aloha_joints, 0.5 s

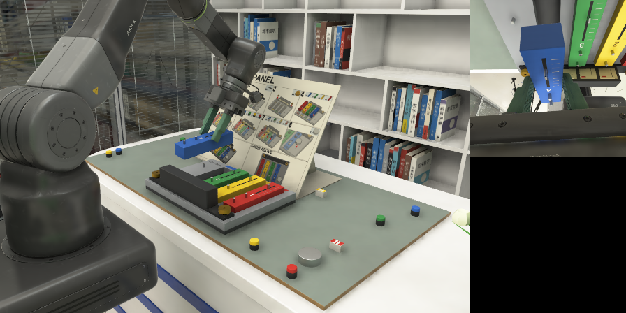R joints -21 54 68 15 87 15, 514 168 153, -53 7 -84, 0 -100 -8, 39. Torso joints 449. Base. Camera -123 -640 465, 63 70 -34, 74 -67 -1
[-0.366, 0.936, 1.190, 0.259, 1.524, 0.263, 0.36, 0.449, 0.000, 0.000, 0.000]

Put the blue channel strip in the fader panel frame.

[-0.364, 1.039, 1.195, 0.264, 1.421, 0.234, 0.00, 0.449, 0.000, 0.000, 0.000]
